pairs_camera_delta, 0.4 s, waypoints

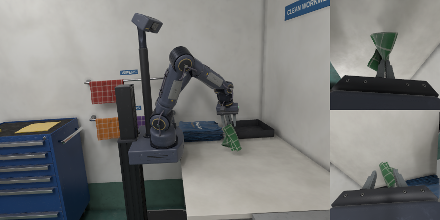R 360 77 1225, 24 87 44, -91 5 41, 48. L 407 82 1376, 23 97 -9, 97 -23 -1, 3. Base. Camera 1420, -7 -97 -22

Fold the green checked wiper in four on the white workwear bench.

L: position x=+0 y=+0 z=+0 rotation rx=+0.0 ry=+0.1 rz=+0.0 grip=-2 | base forward=+0 left=+0 turn_left=+0.0
